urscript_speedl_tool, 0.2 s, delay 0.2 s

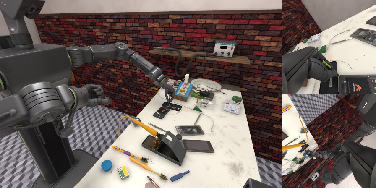R -103 242 405, 88 24 40, -46 29 84, 16, tips 14 20 91, 14 59 92, 5 37 62, -8 34 56, -18 33 50. L 191 481 797, 3 98 -19, -100 5 9, 0, tips 17 -29 104, 14 -45 106, 5 -38 53, -8 -34 48, -17 -32 45. Camera 558, 0 48 88, 100 0 0

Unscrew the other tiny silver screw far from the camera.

speedl(in_tool([0.000, 0.000, 0.000, 0.00, 0.00, 0.00]), a=5) # right
rq_move(206) # right
set_thumb([0.000, 0.000, 0.000]) # right
set_index([0.000, 0.000, 0.000]) # right
set_middle([0.000, 0.000, 0.000]) # right
set_ring([0.000, 0.000, 0.000]) # right
set_little([0.000, 0.000, 0.000]) # right
speedl(in_tool([0.001, 0.004, -0.001, 0.31, -0.08, -1.54]), a=5) # left
rq_move(255) # left
set_thumb([0.000, 0.000, 0.000]) # left
set_index([0.000, 0.000, 0.000]) # left
set_middle([0.000, 0.000, 0.000]) # left
set_ring([0.000, 0.000, 0.000]) # left
set_little([0.000, 0.000, 0.000]) # left
